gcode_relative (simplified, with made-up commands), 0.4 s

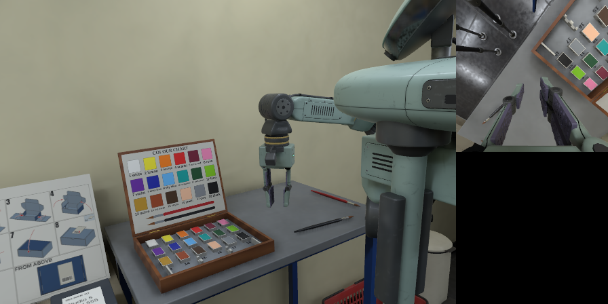R 488 120 120, 0 0 -100, 70 72 0, 30. Base. Camera -210 547 422, 90 -38 -20, -39 -92 -6

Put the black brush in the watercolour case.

G91 G1 X4.7 Y-58.5 Z-15.8 A0.2 B-0.4 C-15.7 S30.1
